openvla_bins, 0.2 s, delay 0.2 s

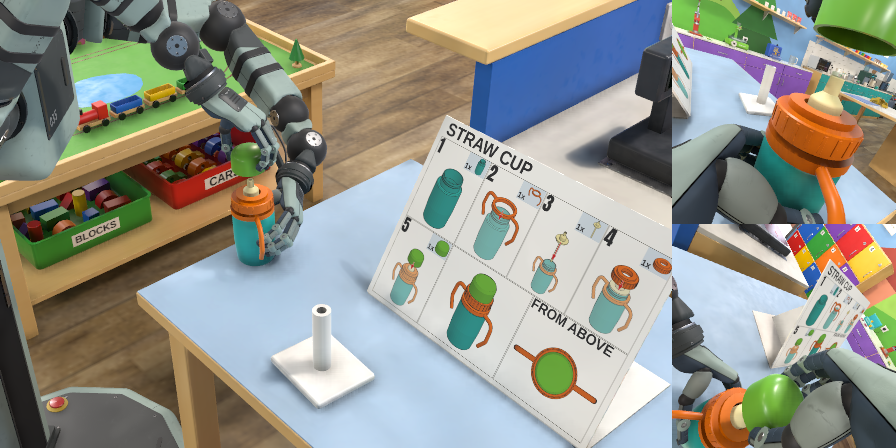R -136 -104 1401, 1 83 56, 95 16 -25, 47, tips 12 12 104, 17 71 105, 3 72 105, -10 67 102. L -136 13 1477, -77 60 -21, -56 -47 68, 59, tips 11 -4 104, 18 -75 106, 3 -77 105, -11 -77 102. Base. Camera 902, 0 -82 -57

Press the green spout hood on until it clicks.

127 136 135 122 131 124 102 128 128 128 128 128 128 128 128 128 128 126 128 128 128 129 128 128 128 141 128 128 128 128 128 128 128 128 128 128 128 128 128 128 128
